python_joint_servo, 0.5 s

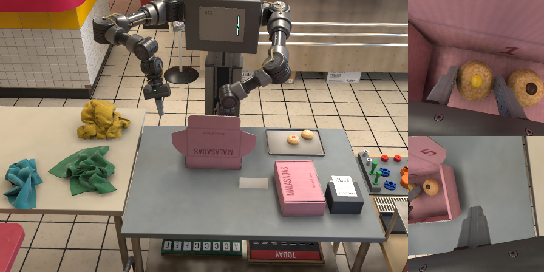R joints 94 42 -97 112 -68 -11 -27, 549 -219 991, 29 20 -94, 13 -98 -16, 0. L joints 80 5 -116 81 -55 -35 -14, 602 60 813, 49 2 -87, 3 -100 0, 53. Torso joints 780. Camera 2071 164 2092, -78 -10 -62, -13 99 0
right.servo_j([1.640, 0.725, -1.698, 1.957, -1.185, -0.192, -0.474])
right.gripper.move(0.000)
left.servo_j([1.388, 0.081, -2.024, 1.411, -0.965, -0.614, -0.239])
left.gripper.move(0.053)
torso.move(0.780)

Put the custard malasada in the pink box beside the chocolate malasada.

left.servo_j([1.379, 0.081, -2.030, 1.408, -0.952, -0.628, -0.244])
left.gripper.move(0.069)
